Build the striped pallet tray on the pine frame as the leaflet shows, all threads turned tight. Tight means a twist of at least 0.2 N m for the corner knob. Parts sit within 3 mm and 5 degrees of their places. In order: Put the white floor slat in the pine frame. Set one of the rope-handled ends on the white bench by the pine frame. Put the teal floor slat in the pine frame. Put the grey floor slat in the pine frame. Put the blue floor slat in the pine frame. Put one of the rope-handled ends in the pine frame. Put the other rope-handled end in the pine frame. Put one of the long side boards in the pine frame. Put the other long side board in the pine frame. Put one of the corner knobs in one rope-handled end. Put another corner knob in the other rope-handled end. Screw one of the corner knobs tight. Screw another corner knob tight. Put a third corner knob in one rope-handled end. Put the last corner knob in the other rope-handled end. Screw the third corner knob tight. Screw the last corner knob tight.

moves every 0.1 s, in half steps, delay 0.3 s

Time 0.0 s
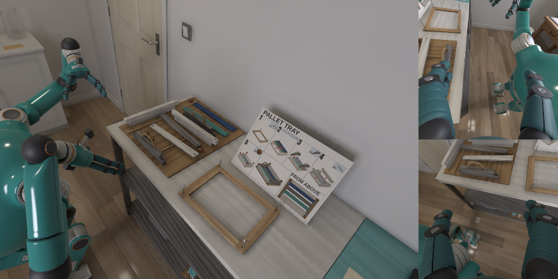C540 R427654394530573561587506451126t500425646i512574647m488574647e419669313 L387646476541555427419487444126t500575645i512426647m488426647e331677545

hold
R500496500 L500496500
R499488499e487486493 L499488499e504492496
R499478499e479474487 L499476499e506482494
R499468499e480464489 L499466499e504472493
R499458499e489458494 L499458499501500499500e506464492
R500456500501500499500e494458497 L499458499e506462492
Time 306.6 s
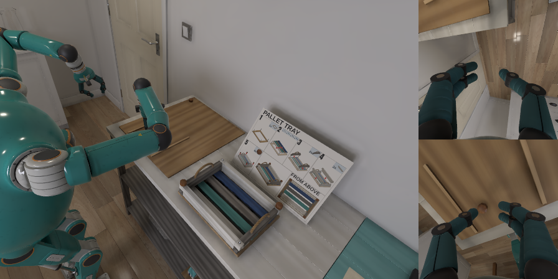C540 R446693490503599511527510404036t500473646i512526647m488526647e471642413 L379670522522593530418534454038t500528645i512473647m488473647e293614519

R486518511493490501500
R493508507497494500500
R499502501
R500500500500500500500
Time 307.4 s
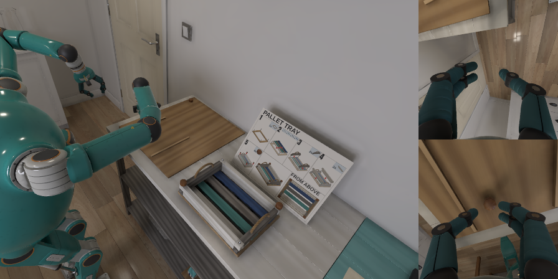C540 R441699495500600500541500409036t500473646i512526647m488526647e461644424 L379670522522593530418534454038t500528645i512473647m488473647e293614519

R504518499
R507536499
R506538500
R501528501
R500516500
hold
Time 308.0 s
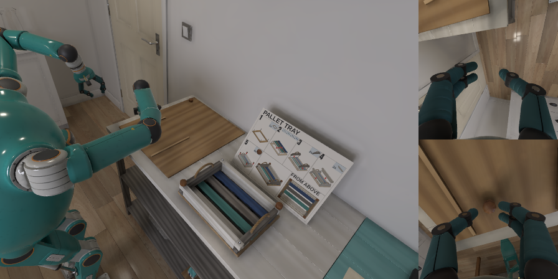C540 R442703495500600500541500409036t500473646i512526647m488526647e461646423 L379670522522593530418534454038t500528645i512473647m488473647e293614519

hold
hold
hold
Rt500506500i500495500m500494500
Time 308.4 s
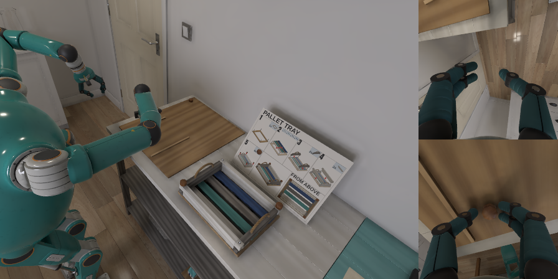C540 R442707495500600500541500409036t500473646i512526647m488526647e460648423 L379670522522593530418534454038t500528645i512473647m488473647e293614519

R500502500
Ri500495500
Rt500506500i500495500m500494500
Rt500505500i500495500m500494500
Rt500505500i500495500m500494500
Rt500500499i500498500m500499500
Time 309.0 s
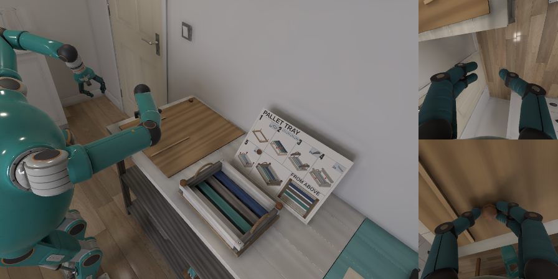C540 R442707495500600500541500409026t500478646i512521647m488521647e460648423 L379670522522593530418534454038t500528645i512473647m488473647e293614519

R500498500t500507497i500496498m500494497
R500490500t500514494i500491496m500490495
R500480500t500519492i500488495m500486494
R500468500i500488496
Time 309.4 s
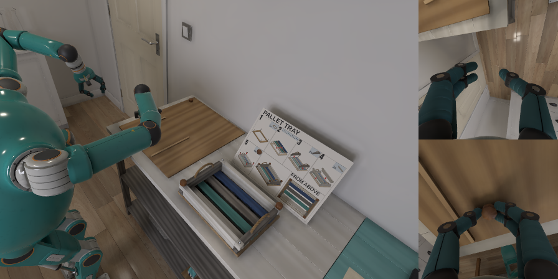C540 R442707495500600500541500409020t500481646i512518647m488518648e460648423 L379670522522593530418534454038t500528645i512473647m488473647e293614519

R501460501t500517493m500488496
R500462500
R500470500
R500484500
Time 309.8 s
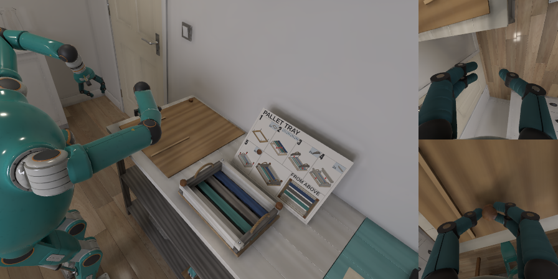C540 R442703495500600500541500409017t500483645i512517646m488517646e461646423 L379670522522593530418534454038t500528645i512473647m488473647e293614519

hold
R500500500
hold
B500500499
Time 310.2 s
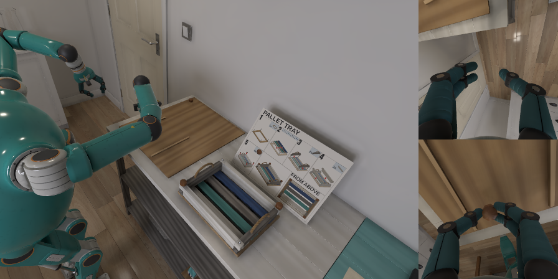C540 R442696495500600500541500409017t500483645i512517646m488517646e461642423 L379670522522593530418534454038t500528645i512473647m488473647e293614519

B502502491
B504506477
B506510461
B508514448
B510516438
B512517433
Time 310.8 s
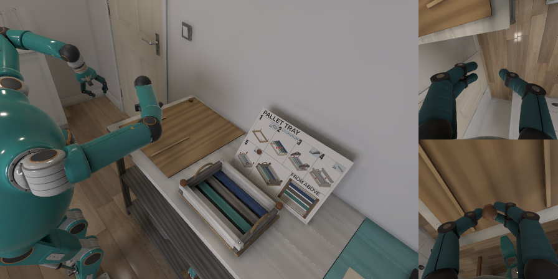C540 R445696493500600500538500407017t500483645i512517646m488517646e462642421 L383669522523593529417534457038t500528645i512473647m488473647e297614523

B512517433
B511516437
B509514445
B507511457
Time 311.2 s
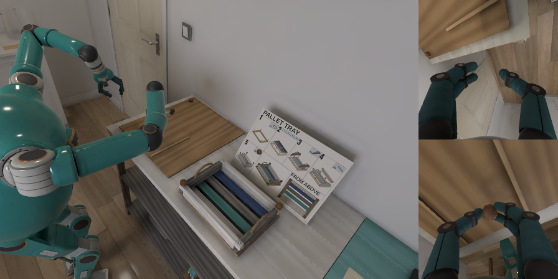C540 R460696484500600500520500402017t500483645i512517646m488517646e464642410 L404670523528593524410534473038t500528645i512473647m488473647e320614539

B504507472
B502503487
B501503490
B501507479
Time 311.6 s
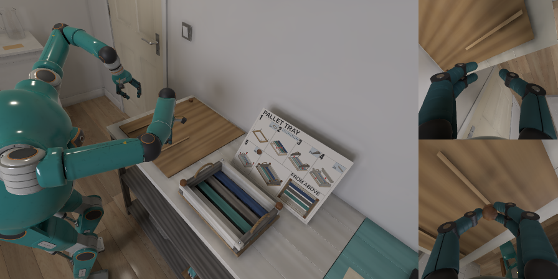C540 R473696472500600500503500400017t500483645i512517646m488517646e464642398 L425670521531593519407534488038t500528645i512473647m488473647e344614551

B502512463
B503516448
B504520438
Ri500487495m500487496 B504522433
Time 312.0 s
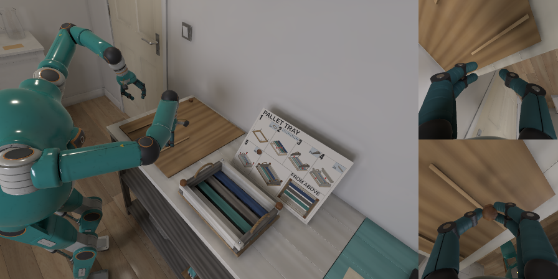C540 R476696468500600500498500400017t500483645i512517646m488517646e463642395 L430669519533593518406534493038t500528645i512473647m488473647e351614553

B504521434
R499500501499500501500 B504519439
Rt500514495i500488496m500489496 B503517448
Rt500511496i500491497m500491497 B502513460
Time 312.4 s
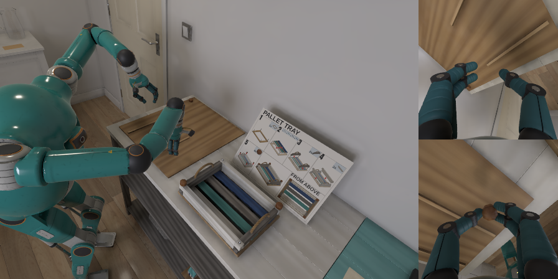C540 R483696454500600500480500402017t500483645i512518646m488517646e457642384 L447670512535593512407534510038t500528645i512473647m488473647e376614560

B501507475
hold
hold
hold
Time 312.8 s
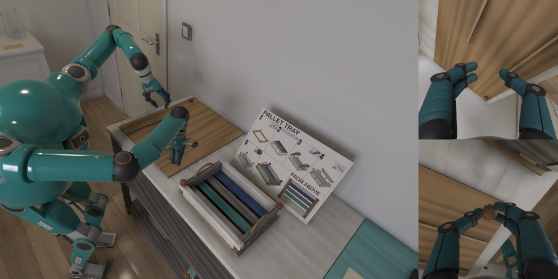C540 R487696441500600500465500406017t500483645i512517646m488517646e451642376 L462670504536593506409534525038t500528645i512473647m488473647e399614563

hold
hold
hold
hold
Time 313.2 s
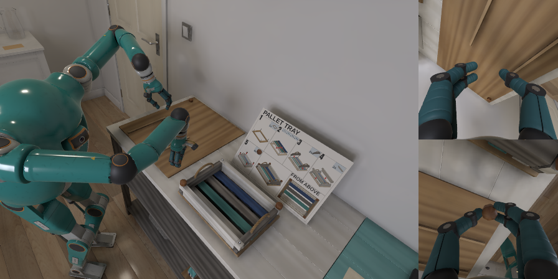C540 R487696439500600500463500407017t500483645i512517646m488517646e450642375 L463670502537593505410534527038t500528645i512473647m488473647e400614562

R496490490503496494500 L506492514499494501500t500499500i500501500m500501500
R493478482506494489500 L511486531496486501500
R488468470507492485500 L518486547494476500500
R485464462507488479500 L522488557494470500500
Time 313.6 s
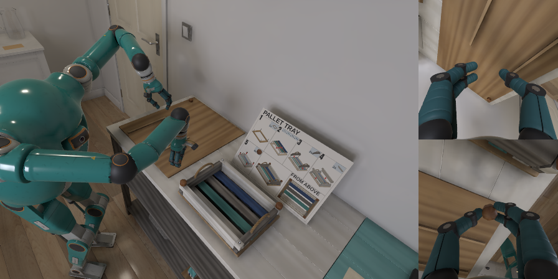C540 R487696439500600500464500407017t500483645i512517646m488517646e450642375 L463670503537593505410534526038t500528645i512473647m488473647e400614562

R483462455509484475500 L525494565494468500500
R481462449509482475500 L525504568496466496500
R478462443507482476500 L526510570496464493500
R475464438503480477500 L526514570496466493500
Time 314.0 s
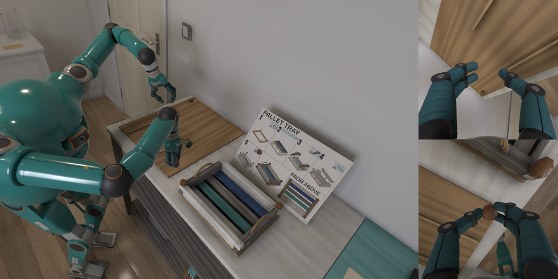C540 R485689432515599506472510404017t500483645i512517646m488517646e450640362 L467667514535593508406534507036t500527645i512474647m488474647e395612563

R472462429499478479500 L525518571497466494500
R472464421495476480500 L526520570496466493500
R471466416490474487500i500490496 L526524570494466494500
R471468416485474493500t500514495i500489496m500489497 L528526571494466494500
